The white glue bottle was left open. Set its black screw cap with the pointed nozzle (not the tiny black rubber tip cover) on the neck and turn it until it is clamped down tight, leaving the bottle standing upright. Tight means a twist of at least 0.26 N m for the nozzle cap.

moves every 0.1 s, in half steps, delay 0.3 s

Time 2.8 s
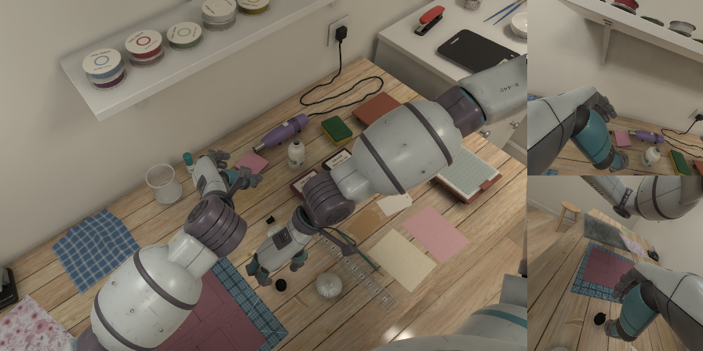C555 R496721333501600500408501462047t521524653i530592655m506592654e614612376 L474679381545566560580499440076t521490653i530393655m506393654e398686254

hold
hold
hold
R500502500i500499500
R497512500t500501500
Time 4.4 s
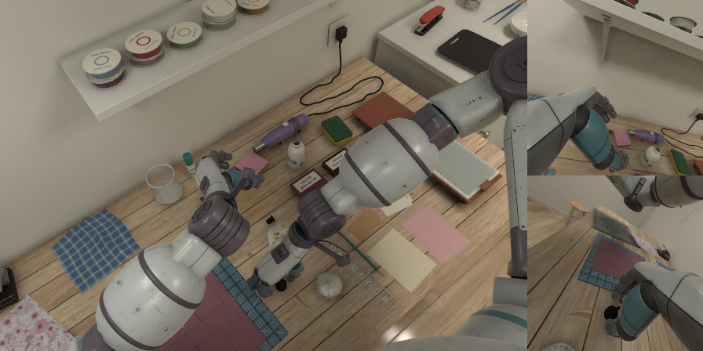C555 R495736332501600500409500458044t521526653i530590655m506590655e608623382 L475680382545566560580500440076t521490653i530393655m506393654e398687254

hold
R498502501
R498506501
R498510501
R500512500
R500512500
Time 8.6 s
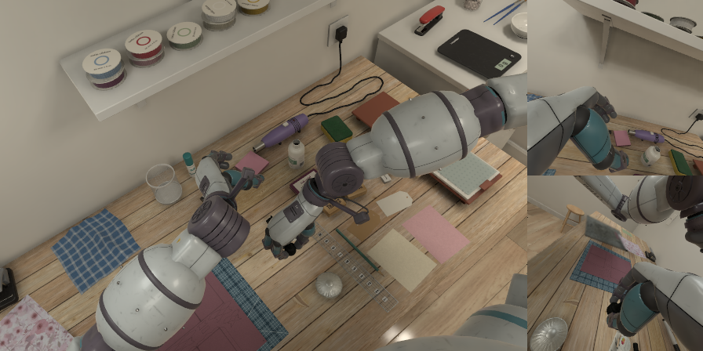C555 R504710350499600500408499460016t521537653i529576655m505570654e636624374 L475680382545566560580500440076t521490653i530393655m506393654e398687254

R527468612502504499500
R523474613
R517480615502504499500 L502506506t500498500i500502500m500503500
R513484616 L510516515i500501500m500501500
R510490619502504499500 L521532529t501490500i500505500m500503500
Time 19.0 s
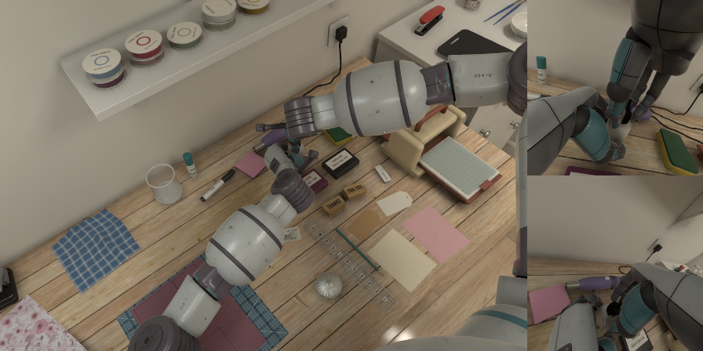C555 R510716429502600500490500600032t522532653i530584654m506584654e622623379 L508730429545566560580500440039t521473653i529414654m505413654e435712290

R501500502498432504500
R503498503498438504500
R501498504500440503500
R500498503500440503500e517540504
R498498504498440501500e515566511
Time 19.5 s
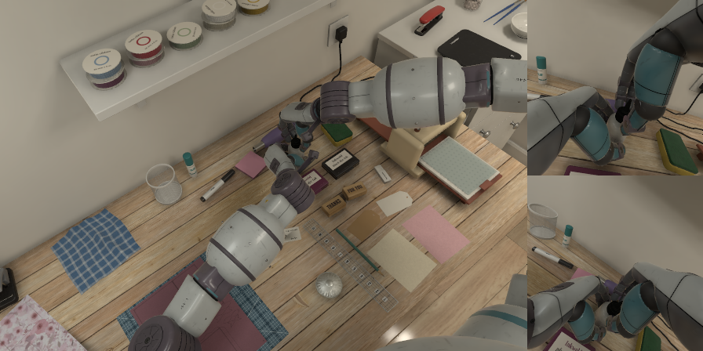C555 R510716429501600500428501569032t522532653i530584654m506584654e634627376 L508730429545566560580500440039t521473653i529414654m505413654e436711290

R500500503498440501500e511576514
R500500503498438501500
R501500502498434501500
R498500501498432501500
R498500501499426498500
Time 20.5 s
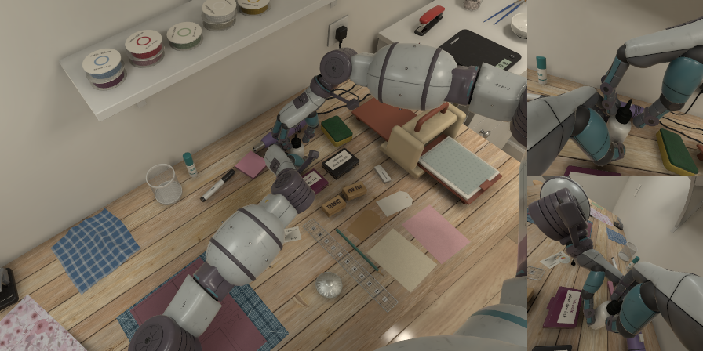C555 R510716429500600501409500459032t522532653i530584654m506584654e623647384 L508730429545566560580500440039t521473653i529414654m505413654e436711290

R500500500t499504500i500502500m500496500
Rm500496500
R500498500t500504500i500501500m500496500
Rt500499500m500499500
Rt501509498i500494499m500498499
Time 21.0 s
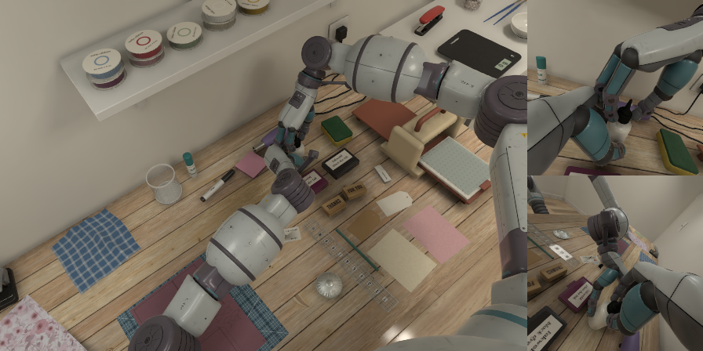C555 R510716429499600500431500428023t521537653i530583655m506578654e614649386 L508730429545566560580500440039t521473653i529414654m505413654e436711290

Rt501515495i500490497m500497498
R500500500500516500500
R500500500500540500500t502516495i500489497m500495498
R503498497500564500500t502519494i499487497m500494498
R503498497498582501500t503521493i499485496
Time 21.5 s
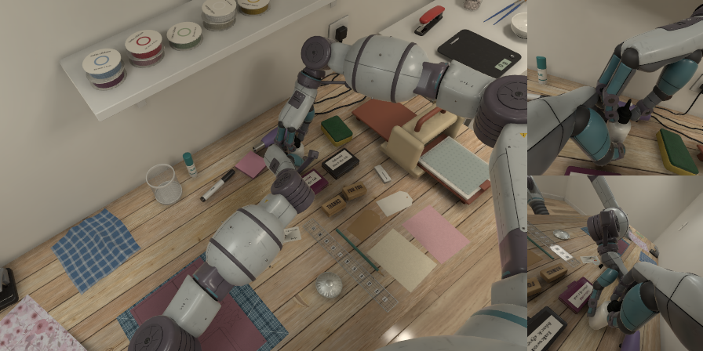C555 R510716429500600500428500430018t521540652i530581654m506577654e615648386 L508730429545566560580500440039t521473653i529414654m505413654e436711290

R503498497500590503500t504525491i499483495m501493497
R500498497500584503500t504528490i499481494m501492497e572478472
R500498497501574504500t504528489
R500498497501570504500
R500498497501566502500 L500500500
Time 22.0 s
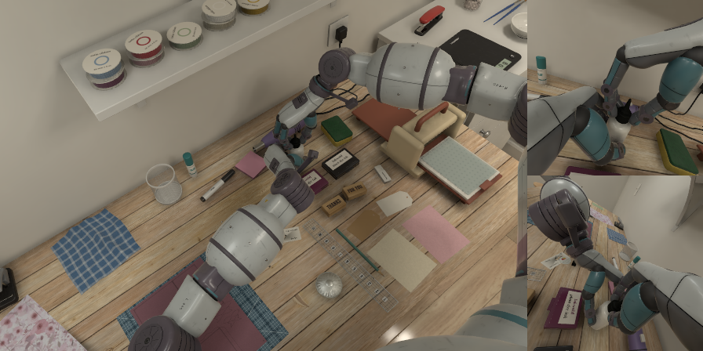C555 R510716429501600500401501489017t521541652i530581654m506576653e631644381 L508730429545566560580500440039t521473653i529414654m505413654e436711290

R499498496501564502500
R497498497501562502500e502464490
R497498497500562500500
R499500498500562500500e494488499
R499500498502564499500e492512506
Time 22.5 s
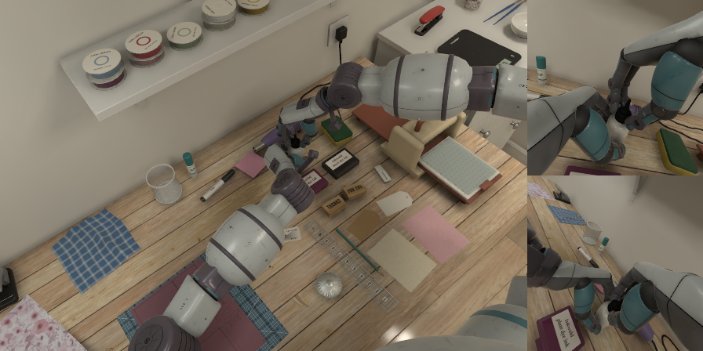C555 R510716428500600500411500545017t521541652i530581654m506576654e637635376 L508730429545566560580499440039t521473653i529414654m505413654e435711290

R499500498502566499500e483516511
R499500498502574499500
R496500498502582499500
R496500498500592497500e421474521
R496500498500604497500t505527490i500480493
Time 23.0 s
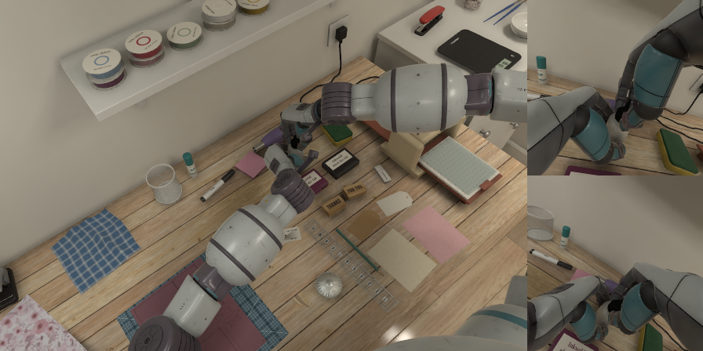C555 R510716428500600499443500582017t521541652i530581654m506576654e636635377 L508730429545566560580500440039t521473653i529414654m505413654e435712290

R496500501500612497500
R494500499500614497500e373478522
R494500499499616496500
R496500498497616497500
R494500499497610497500e390512511
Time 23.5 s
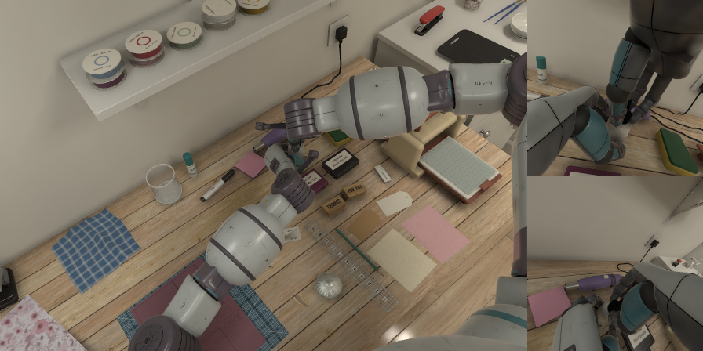C555 R510716428498600500525500597017t521541652i531581654m506576653e617629382 L508730429545566560580500440039t521473653i529414654m505413654e435712290

R496500501497592497500
R497500500496566495500t503518494i499487496m500495498
R499500498497534497500t501504499i500497500m500499500 L503500500
Rt500499500i500501500m500501500
hold
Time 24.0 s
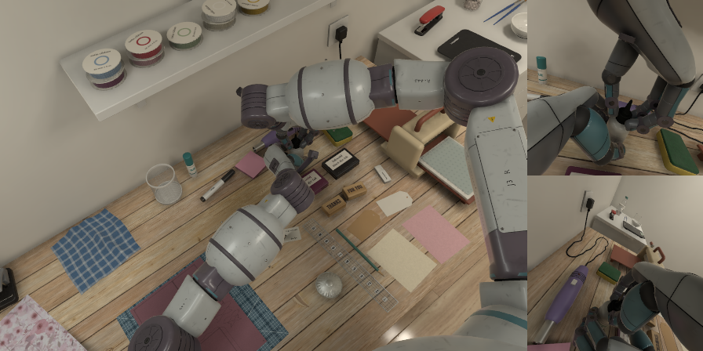C555 R509716428499600501591501541017t521541652i531581654m506575653e591630385 L508730429545566560580500440039t521473653i529414654m505413654e435712290

R500500500499498498500i500501500m500501500
R500500500500494500500t501500500i500501500m500501500 L500500500
R500500500500484500500t500497500i500503500m500504500
R502500499500466500500t500496500i500504500m500504500 L500500500
R502500499500444500500m500504500e546494499
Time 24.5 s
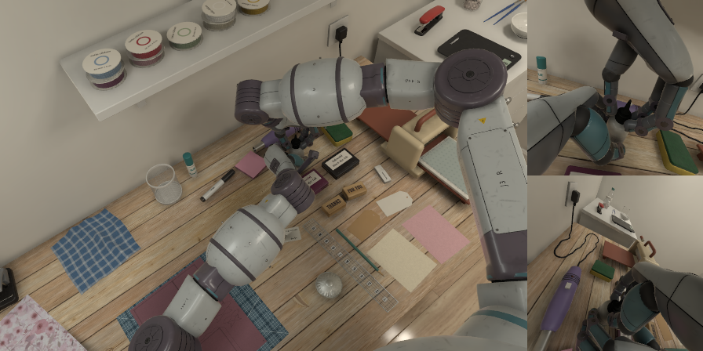C555 R509716428500600500594500534021t521539653i531583655m506578654e587630385 L508730429545566560580500440039t521473653i529414654m505413654e436712290

R504500499500420500500i500501500
R504500499500404500500t501498500i499499500
R504498499501394502500t501498501i499498500m500501501
R503500500501392502500t501498501i499497500m500501501e618510486
R504500502501392502500
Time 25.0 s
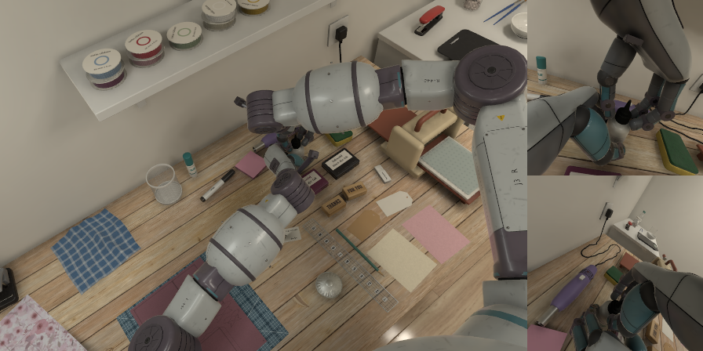C555 R509716428501600500564500577029t521535653i531586655m506582654e599628384 L508730429545566560580500440039t521473653i529414654m505413654e436712290

R504502502500394503500t500499500
R504498502500394503500
R503498503500398503500
R503498503501410504500
R500500503500422503500
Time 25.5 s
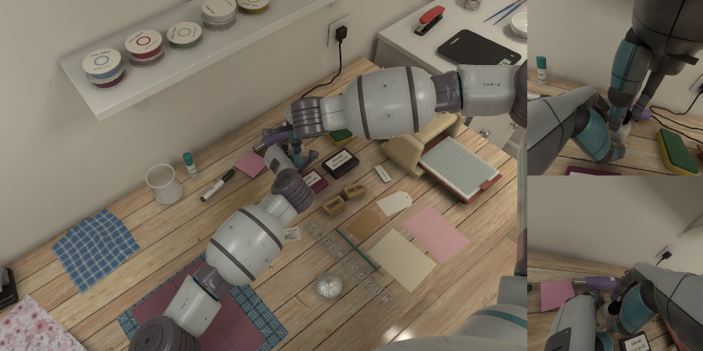C555 R510716428502600500477501597031t521532653i530584655m506583655e625631380 L508730429545566560580500440039t521473653i529414654m505413654e436712290

R500500503498428504500
R500498503498432504500
R501498504500436503500
R500500503498438501500
R500502503498436501500e500548510
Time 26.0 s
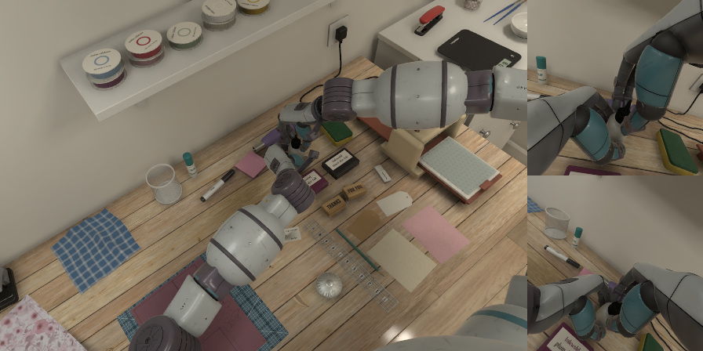C555 R510716428501600501423501564031t521532653i530584655m506583655e636634377 L508730429545566560580500440039t521473653i529414654m505413654e436712290

R500500503498434501500
R503502503498434501500
R498500501497430500500
R497502500499422498500
R497500500499418498500t500502500i500498500m500498500
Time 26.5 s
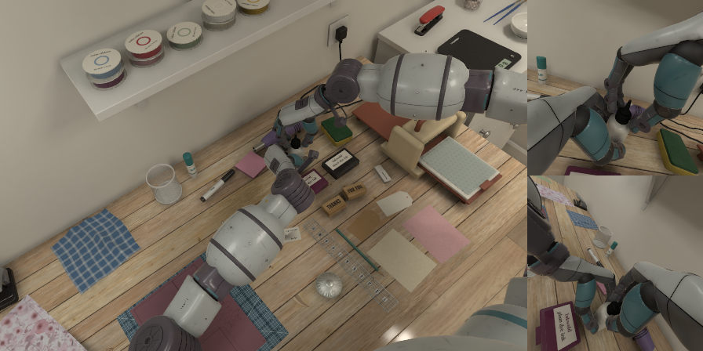C555 R510716429500600501401500514031t521532653i530584655m506583655e636642378 L508730429545566560580500440039t521473653i529414654m505413654e436712290

R497502500497424500500t500505500i500495500m500495500
R497500500497438500500t500505500i500495500m500495500
R497500500499462498500t500505500i500495500m500495500
Rt500499500i500499500m500495500
Rm500495500
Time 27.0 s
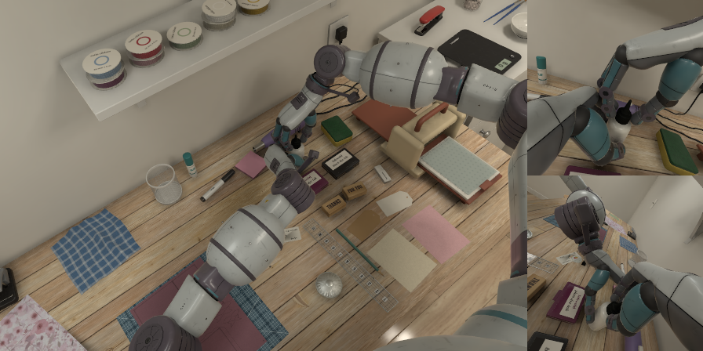C555 R510716429499600501413500451025t521535653i530580655m506580655e625648383 L508730429545566560580500440039t521473653i529414654m505413654e436712290

R500502500m500495500
Rm500495500
Rm500498500
Rt500512497i500493498m500498498
R501500502500514500500t501519495i500489497m500496497e517508496
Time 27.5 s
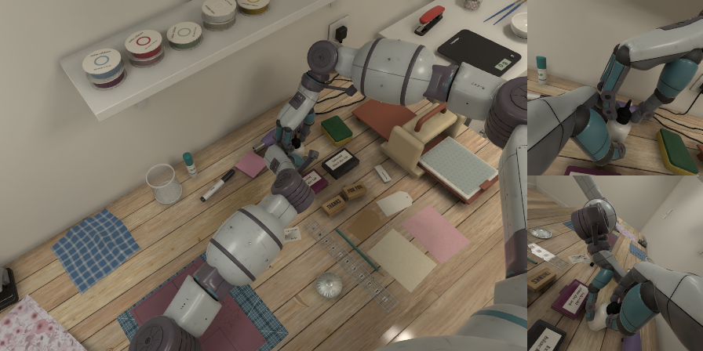C555 R509716429500600500419500442022t522534654i530579655m506573655e619649385 L508730429545566560580500440039t521473653i529414654m505413654e436712290

R501500502500538500500t502523494i500486496m500494497
R503500500498560501500t502523493i499485495m501493497
R502498499498574501500t503524492i499484494m501493497
R500500500500580503500t504526491i499481493m501492496
R500498500501578502500t505529490i499479493m501491496
R500498500501570502500t505531489i499479492
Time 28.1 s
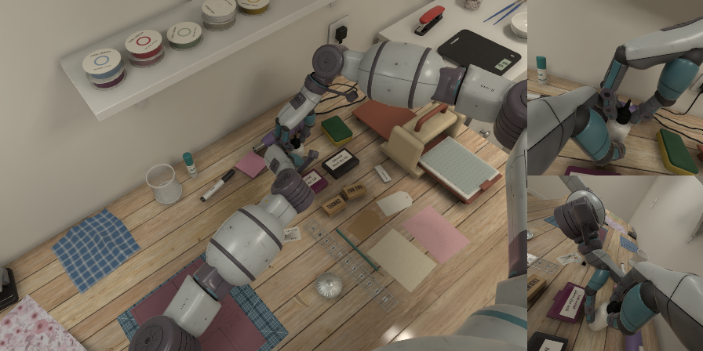C555 R509716429501600500405501467017t521538653i530578655m506571654e628647382 L508730429545566560580500440039t521473653i529414654m505413654e435712290

R500498500501564502500 L500500500
R500498500503562503500m500491496e520470486
R499498498501562502500
R499500498501562502500
R500500500500562500500e494488499
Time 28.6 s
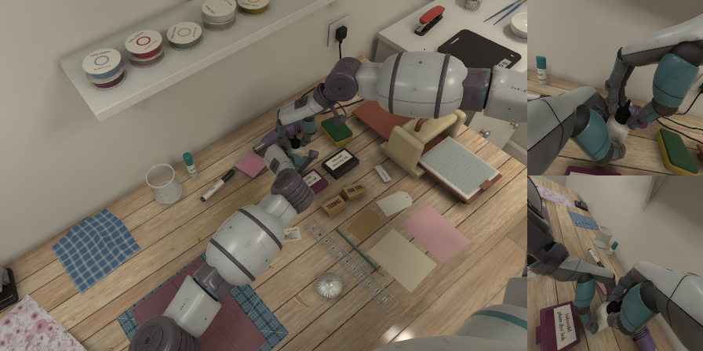C555 R510716429501600499404501529016t521538653i531577654m506571654e637639378 L508730429545566560580500440039t521473653i529414654m505413654e435712290

R500500500500564500500
R501500502500570500500
R498498501503576500500t507531488i498479492
R498500501502580499500e446484516
R497500500502576499500
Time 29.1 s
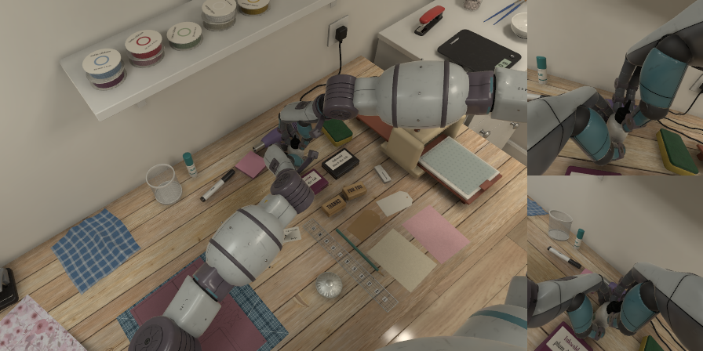C555 R510716429500600499433501575016t520538653i531577654m506570653e635635377 L508730429545566560580500440039t521473653i529414654m505413654e435712290

R500500500500568497500
R500500500502554496500m501493497
R500500500502542496500
R500500500502536499500
R498500501500536500500
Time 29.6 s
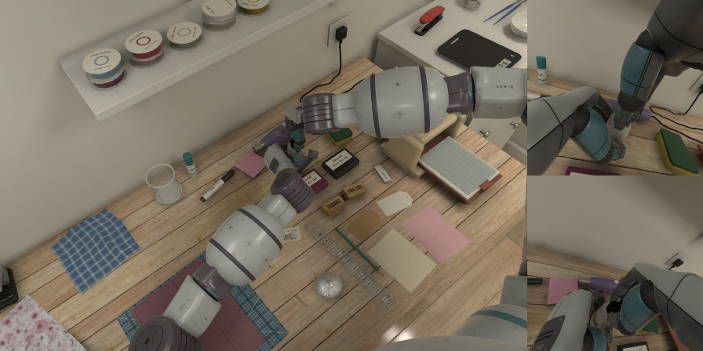C555 R510716429499600499490501599016t522538653i530578654m506569653e623630381 L508730429545566560580499440039t521473653i529414654m505413654e436712290

R498500501499536498500
R498500501500536497500
R500500500500536497500
R500500500500536497500e459500507
R500500500499536498500
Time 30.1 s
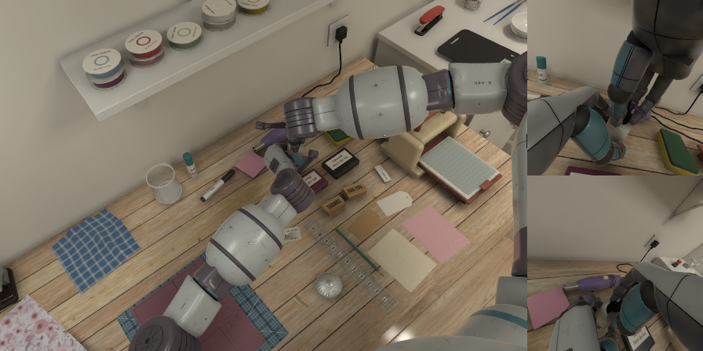C555 R510716429499600500518500598016t522538653i530578654m506570653e615628382 L508730429545566560580500440039t522473653i529414654m505413654e436712290

R498500501499536498500
R498500501499536498500
R500500500499536498500
R500500500499536498500
R500500500500534500500
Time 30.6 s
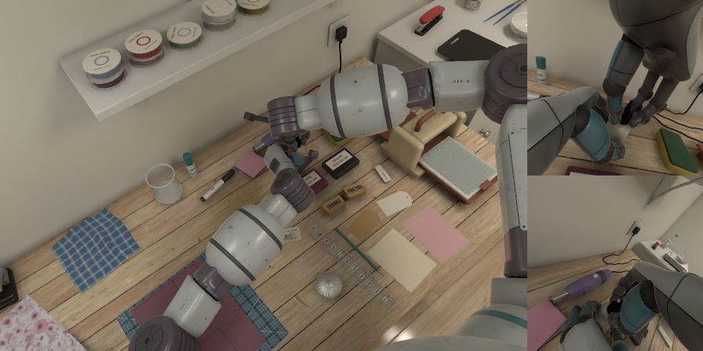C555 R510716429499600500547500588016t520538653i530577654m506572654e606628383 L508730429545566560580500440039t521473653i529414654m505413654e435712290

R499500498500526500500t511531489
R500500500500518500500
R500500500499514498500
R500500500499514498500t513531489m500489496
R500500500500514500500
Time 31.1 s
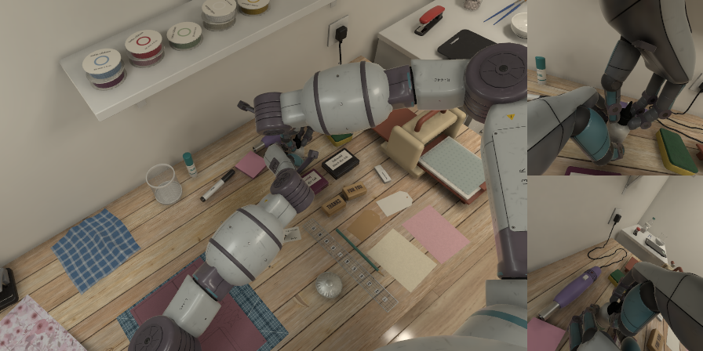C555 R510716429500600501569500572016t517538652i530576654m506572654e598627384 L508730429545566560580500440039t519473653i529415654m506413654e435712290

R501500502500514500500
R501500502500514500500t514532489m501490496
R500500500500514500500 Lt507468491i500521494
R500500500500514500500e494508502
R500500500500498500500t515532488 L500500500500500500500
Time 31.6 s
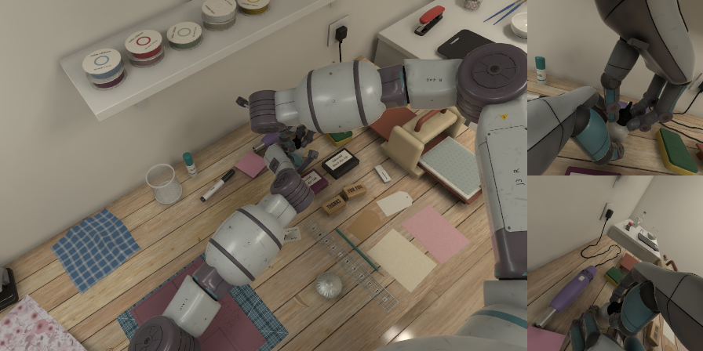C555 R510716429500600500577499564016t517538652i530576654m505572654e594627384 L508730429546566560580500440039t519473653i529415654m506412654e435712290

hold
hold
Rt515532488
Lt508468491
hold
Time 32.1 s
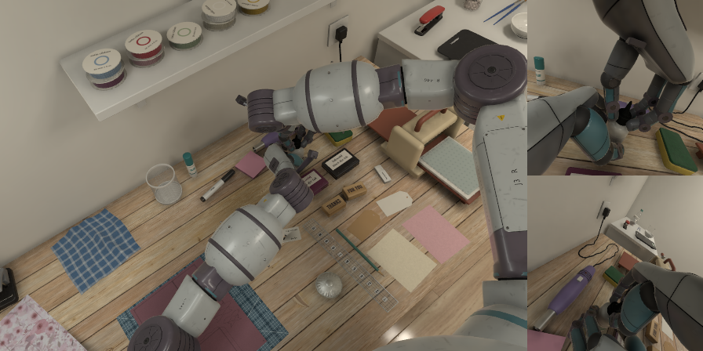C555 R510716429500600500578499563016t518538653i530576654m505572654e595628385 L508730429546566559579500439038t519473653i530415655m506412654e435711290

R501500502500510500500
R500500500500516500500
R500500500500520500500t516532488
R500500500500518500500
R500500500500498500500 L500500500500500500500
Lt509469491
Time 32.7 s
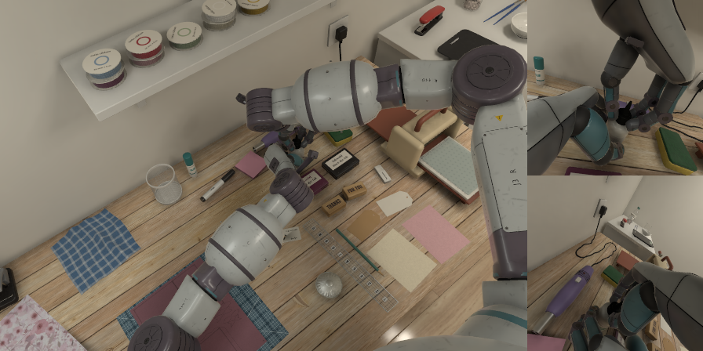C555 R510716429501600500581499558016t518537653i530576654m505572654e594628385 L508730429546566559579500439038t519472653i530415655m506412654e435711290

hold
hold
Rt516533487
R500500500500500500500t512525492i499485494m501494497
R500500500500494500500t504509498i499495498m500498499
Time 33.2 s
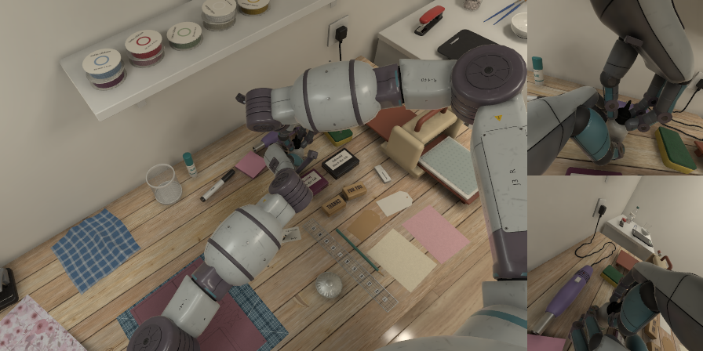C555 R510716429501600500581499558016t519537653i530576654m505571654e593628385 L508730429547566559578500438038t521472653i530415655m506412654e435711290

R500500500500488503500t499500500i499500500m500501500 Lt506476494i499516495m500510497
R500500500500486503500t500499500i500501500 Lt502492499i500506499m500503499
R502500499500486500500m500501500 Lt499500500i500499500m500499500
R500500500500490500500t502500500i500501500m500501500 Lt498500500
R500498500500494500500t501498500i500502500m500503500 Lt499500500i500499500m500499500
R500484500t502495500i500507500m500510501 Lm500499500
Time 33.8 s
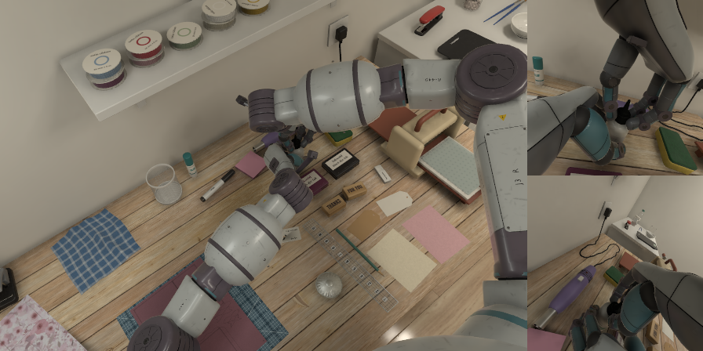C555 R510716429500600500576500565020t518535653i530578654m505572654e596628384 L508730429546566559579500438040t522474653i530415655m506413654e435711290

R502464499500498500500t502491500i500511500m500515501 Lt500502500i500498500m500497500
R506440498501492502500t502491500i499512500m501515500 Lt500505500i500491500m500492500
R515426493500484500500t501491500i499511500m501513500e544472487 L499498498t500510500i500488500m500490500
R539430481500472500500t500493500i500508500m501509500e575480485 L494488489t501510500i500488500m500489500
R560446469500466500500t500496500i500504500m500505500 L486478480t501510500i500490500m500490500
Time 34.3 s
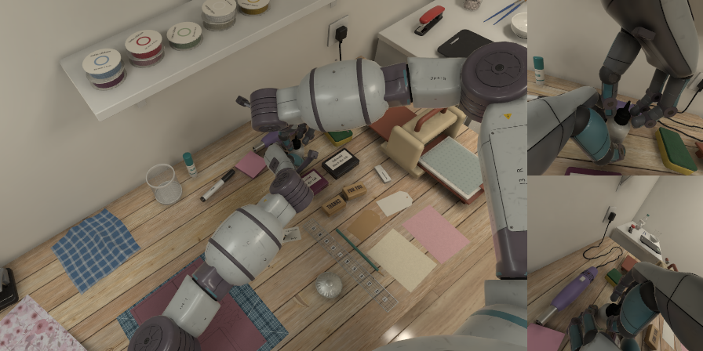C555 R510713429500600500573500569033t520530653i530585654m505582655e597626384 L508730429546566559579500439044t521475653i530412655m506410654e435712290

R578466462500462500500i500501500 L477464469t501509500i500490500m500490500
R578480459500464500500i500499500 L468452461t500506500m500494500e458480475
R569492464500468500500 L462442454m500498500e450472471
R554496471500476500500 L461440452e451468468
R537498482497484500500 L469446459e460472473
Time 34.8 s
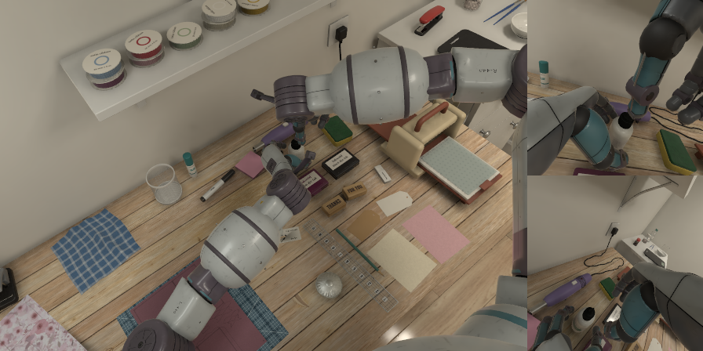C555 R523698422500600501552500585055t521520653i530596654m506595654e623622378 L505725425546566560579500439077t522490653i530394655m506393654e430709286

R522498489497490500500 L475454469
L483472480
R503500500 L490484488
L493492495
R500500500
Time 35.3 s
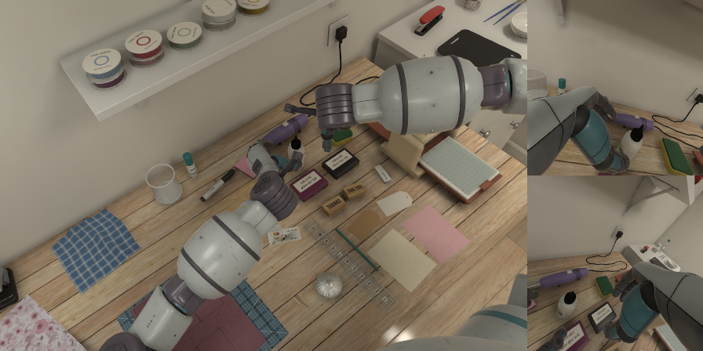C555 R533697417500600500537500593055t521520653i530596654m506596654e637625374 L497711415546566560579500439080t521492653i530392655m505392654e421704280

hold
hold
hold
hold
hold
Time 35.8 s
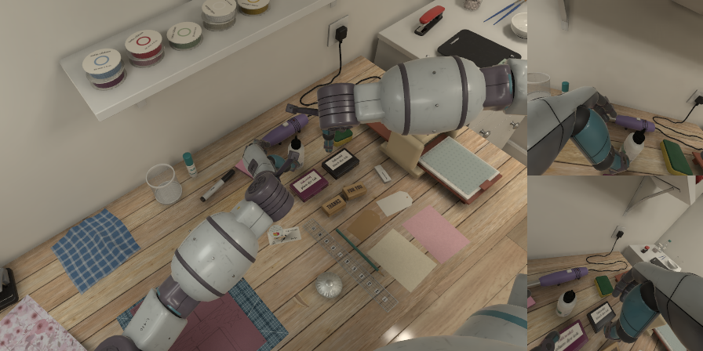C555 R533697417500600500537500593055t521520653i530596654m506596654e637625374 L496710414546566559579500439080t521492653i530392655m505392654e420703280

hold
hold
hold
hold
hold
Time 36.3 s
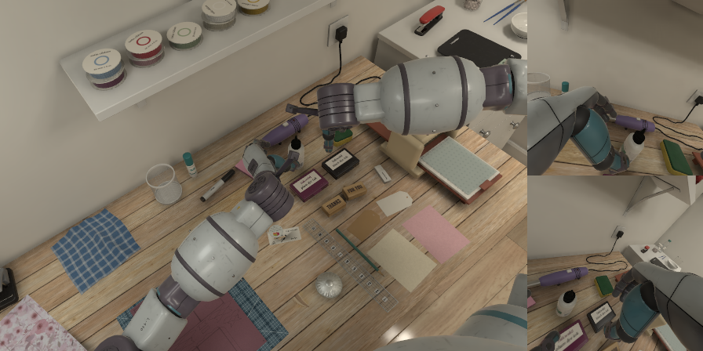C555 R533697417500600500537500593055t521520653i530596654m506596654e637625374 L496710414546566559579500439080t521492653i530392655m505392654e420703280

hold
hold
hold
hold
hold
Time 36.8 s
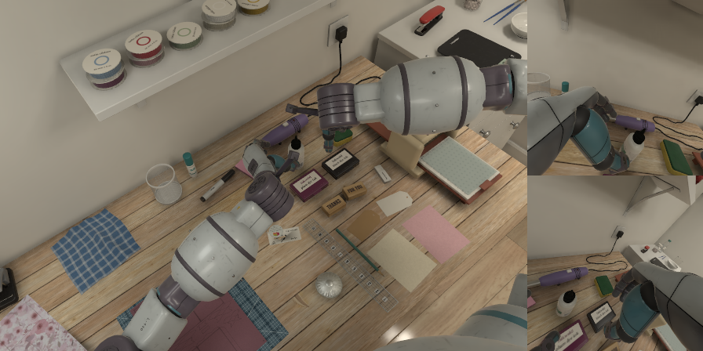C555 R533697417500600500537500593055t521520653i530596654m506596654e637625374 L496710414546566559579500439080t521492653i530392655m505392654e420703280

done
